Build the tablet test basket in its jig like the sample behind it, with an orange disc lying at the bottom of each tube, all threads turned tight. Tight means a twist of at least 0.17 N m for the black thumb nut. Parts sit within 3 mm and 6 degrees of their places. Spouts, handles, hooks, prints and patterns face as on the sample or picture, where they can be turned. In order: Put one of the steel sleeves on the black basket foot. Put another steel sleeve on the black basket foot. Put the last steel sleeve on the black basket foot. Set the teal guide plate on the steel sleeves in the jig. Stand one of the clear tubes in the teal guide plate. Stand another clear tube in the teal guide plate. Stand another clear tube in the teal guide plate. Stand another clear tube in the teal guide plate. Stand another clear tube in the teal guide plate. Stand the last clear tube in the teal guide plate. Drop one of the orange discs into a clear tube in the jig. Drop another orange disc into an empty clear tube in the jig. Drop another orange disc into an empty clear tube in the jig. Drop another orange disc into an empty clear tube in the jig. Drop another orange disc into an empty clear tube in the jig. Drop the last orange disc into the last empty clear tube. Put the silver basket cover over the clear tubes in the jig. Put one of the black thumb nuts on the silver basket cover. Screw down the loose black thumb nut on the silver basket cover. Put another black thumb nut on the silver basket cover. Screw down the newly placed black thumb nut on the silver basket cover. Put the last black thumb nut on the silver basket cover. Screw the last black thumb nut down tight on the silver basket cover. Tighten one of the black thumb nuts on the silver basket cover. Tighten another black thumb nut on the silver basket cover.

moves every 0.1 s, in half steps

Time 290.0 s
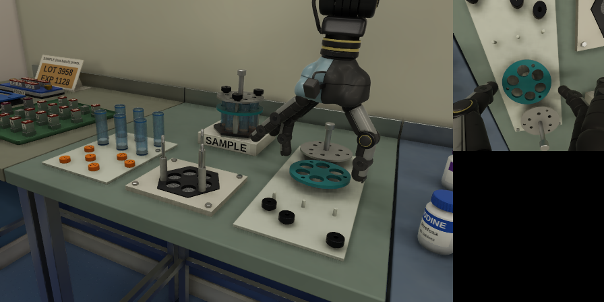C522 R544558390499600501424498564120t500427676i530625657m500571678r470622659e518387340

R504534500
R502530501
R498520499
R500506500
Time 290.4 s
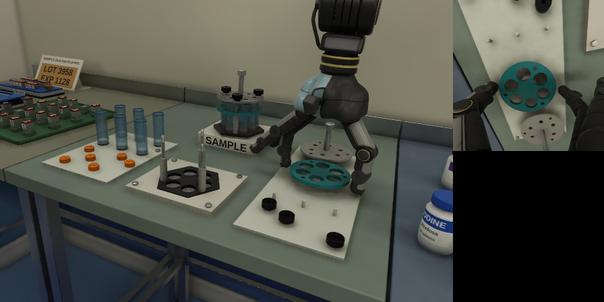C522 R545564390498600501424498565120t500427676i530625657m500571678r470622659e518394340

hold
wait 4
R499498497
hold
hold
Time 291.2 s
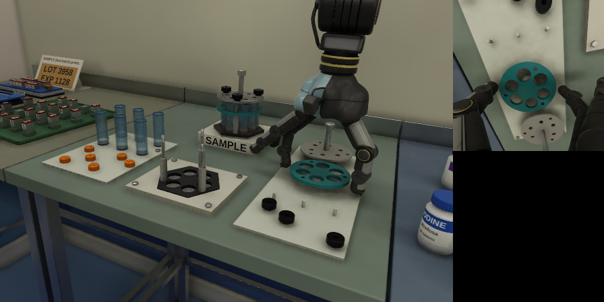C522 R545564389499600501424498565120t500427676i530625657m500571678r470622659e518393340

hold
Rt500504500m500497500r500502498
Rt500506500m500495500
R500500500
Rm500495500r500503497
Rm500495500
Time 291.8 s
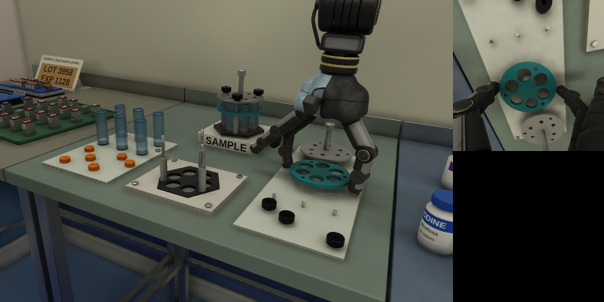C522 R545564389499600501424498565110t500432676i530625657m500566678r470621660e518393340

Rm500495500
Rt500502500m500495500
Rt500503500m500495500
Rt500504500m500495500
Rt500501500m500497500
Rt500505500i500497503m500491500r500502498
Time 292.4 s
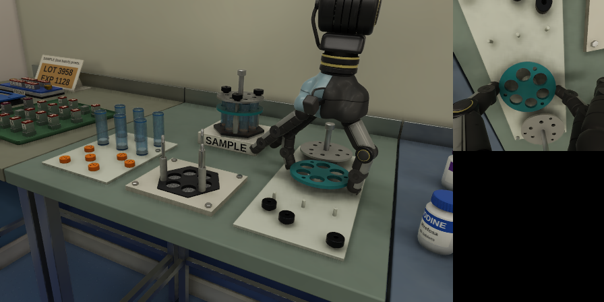C522 R545564389499600501424498565104t500433676i530625657m500560678r470621661e518393340

Rt500509500i500493506m500485500r500497502
Rt500510501i500493506m500484500r500494505
Rt500512500i500492506m500482499r500493505
Ri500492506r500495503
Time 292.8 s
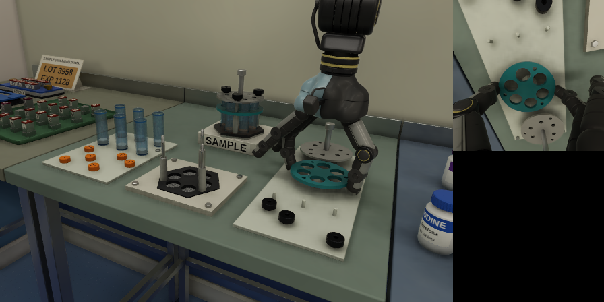C522 R545564389499600501424498565101t500434676i530616664m500559678r470612667e518393340

Ri500492506r500496503
Ri500492505r500493504
R500490500i500492505r500493504
R497472501i500493504r500496502
